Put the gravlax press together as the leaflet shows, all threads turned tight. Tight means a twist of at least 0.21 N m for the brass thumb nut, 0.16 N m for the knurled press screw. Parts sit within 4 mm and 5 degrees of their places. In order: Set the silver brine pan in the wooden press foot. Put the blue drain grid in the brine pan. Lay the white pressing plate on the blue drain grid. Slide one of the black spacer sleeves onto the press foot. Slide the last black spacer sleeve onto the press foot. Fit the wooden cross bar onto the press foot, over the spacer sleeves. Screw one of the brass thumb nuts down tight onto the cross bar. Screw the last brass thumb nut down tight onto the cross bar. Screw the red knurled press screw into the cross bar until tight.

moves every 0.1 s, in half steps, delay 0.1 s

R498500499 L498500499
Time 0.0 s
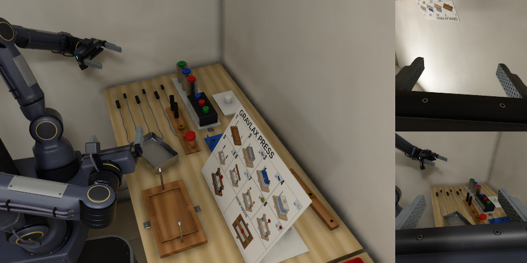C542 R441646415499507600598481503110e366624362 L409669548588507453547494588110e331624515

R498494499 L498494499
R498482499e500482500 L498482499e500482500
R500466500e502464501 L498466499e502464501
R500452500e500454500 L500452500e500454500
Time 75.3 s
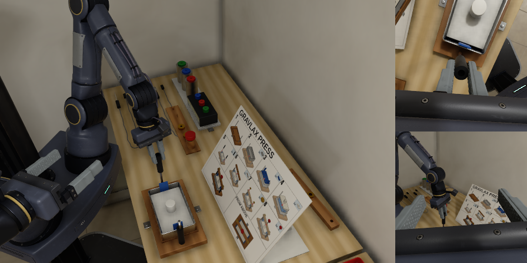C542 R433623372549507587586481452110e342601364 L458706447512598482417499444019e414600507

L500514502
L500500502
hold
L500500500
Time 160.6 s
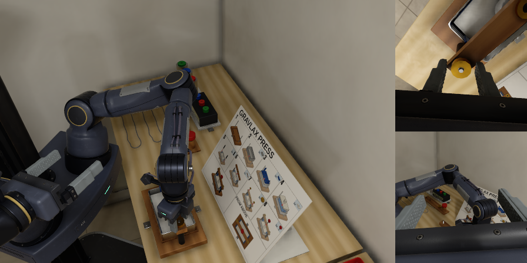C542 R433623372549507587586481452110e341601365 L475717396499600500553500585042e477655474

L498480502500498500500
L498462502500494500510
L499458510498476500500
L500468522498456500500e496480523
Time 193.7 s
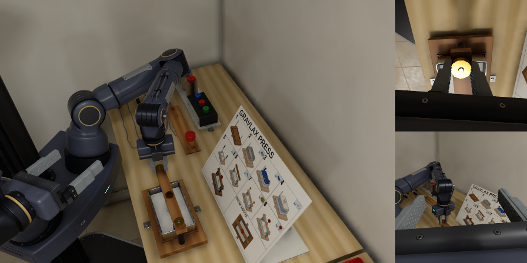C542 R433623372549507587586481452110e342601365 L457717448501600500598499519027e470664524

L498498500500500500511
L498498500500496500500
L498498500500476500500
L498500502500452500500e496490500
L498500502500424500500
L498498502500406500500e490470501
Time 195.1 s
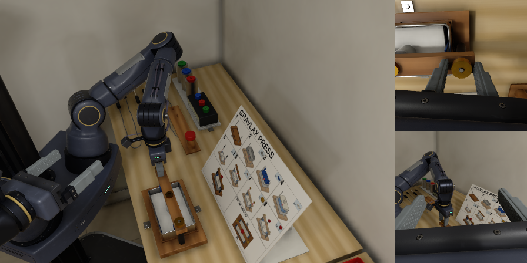C542 R433623372549507587586481452110e342601365 L457717448499600500471500596038e464647525

L498500500500396500500
L498500500500394500500e483464492
L498498500502394500500
L496498500500394500500e481462488
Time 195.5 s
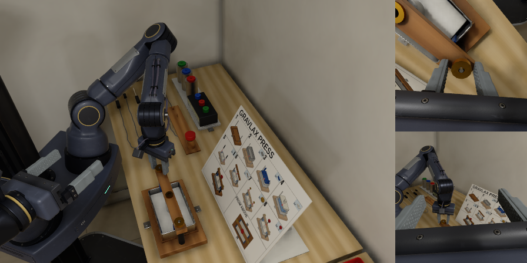C542 R433623372549507587586481452110e341601364 L457717448500600500412500547038e460639523

L498498500500396500500
L498500502500394500500e479464488
L500498500500392500500
L498498500500392500500e478466484
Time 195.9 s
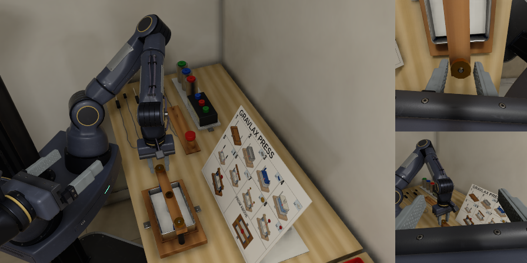C542 R433623372549507587586481452110e342601365 L457717448500600500404500472038e456631521

L498498500500392500500
L498500502500394500500e478468484
L498498502500396500500
L498498502500398500500e480474482
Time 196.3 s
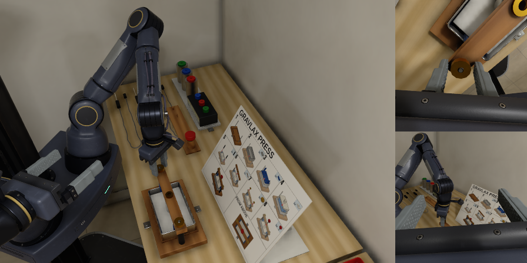C542 R433623372549507587586481452110e342601365 L457717448500600499453499412038e451623517

L498498500500412500500
L498500500500436500500
L498498500500464498500
hold
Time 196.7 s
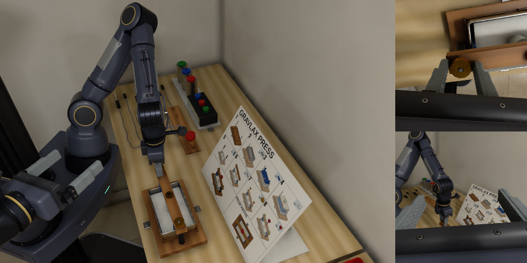C542 R433623372549507587586481452110e342601364 L457717448500600500509500400038e447618514

hold
L498500502500502500482
hold
hold
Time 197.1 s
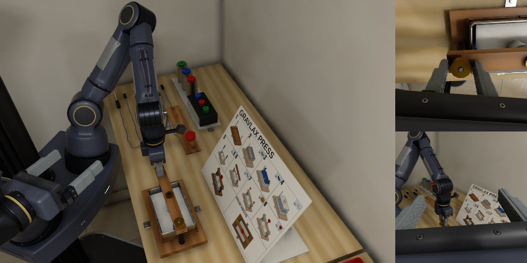C542 R433623372549507587586481452110e342601364 L457717448501600500519499402038e446617513

hold
hold
hold
L498498500500504500492
L498498500500524500500
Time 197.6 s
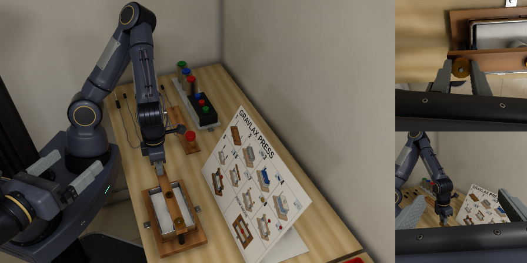C542 R433623372549507587586481452110e342601364 L457717448501600500518500402027e446617513

L498498500500548500500e513518511
L498498500500574500500
L498498500500594500500
L498498500500604500500e524532519
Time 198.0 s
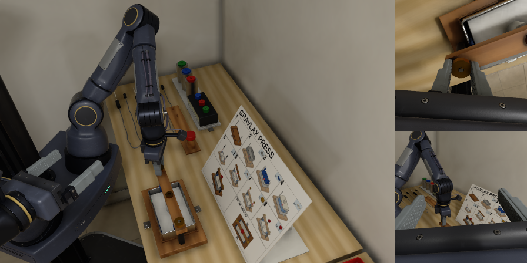C542 R433623372549507587586481452110e342601365 L457717448500600500477500403027e448620515

L498498500500602500500
L498498500500578500500
L498498500500550500500
L498498500500538500500e513518507
